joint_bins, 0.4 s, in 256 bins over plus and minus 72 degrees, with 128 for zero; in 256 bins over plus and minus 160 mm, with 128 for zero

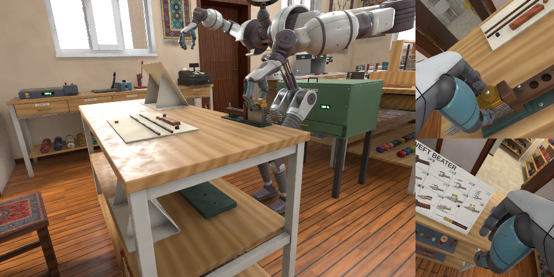R joints 77 113 -27 136 -84 65 -143, 468 -429 1196, -1 -1 -100, 100 0 -1, 30, tips 21 33 153, 30 83 154, 6 83 154. L joints -44 82 58 122 51 -50 45, 575 545 892, 3 6 -100, -99 -13 -4, 18, tips 22 -38 153, 31 -76 154, 6 -77 154. Torso joints 428. Camera 1108 1272 1034, -39 -88 -29, -91 42 -4

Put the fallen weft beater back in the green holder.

111 109 146 131 115 138 145 120 128 119 128 128 137 128 128 137 128 128 128 127 127 127 129 129 45 127 146 134 129 114 133 128 121 131 128
